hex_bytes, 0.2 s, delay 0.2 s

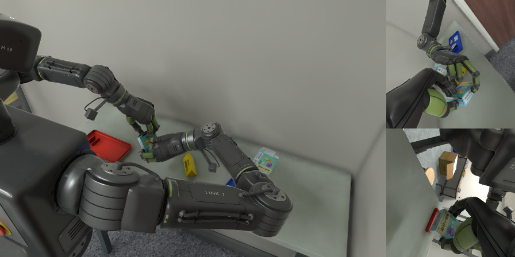R -121 684 699, -58 48 66, -75 0 -66, 51, tips 16 13 124, 24 80 126, 7 80 125, -10 43 56, -22 42 51. L -145 630 719, 7 97 23, -96 0 29, 12, tips 15 -33 124, 24 -60 125, 6 -60 125, -10 -40 66, -22 -39 59. Base. Camera 773, 1 65 76, 100 -1 0

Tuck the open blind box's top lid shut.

8008008008008008009FA8008008008008008008008008008008008008008008007D48227A48937D17DEF467FF80C8088008008008008008008017FC7EA800800800800800800
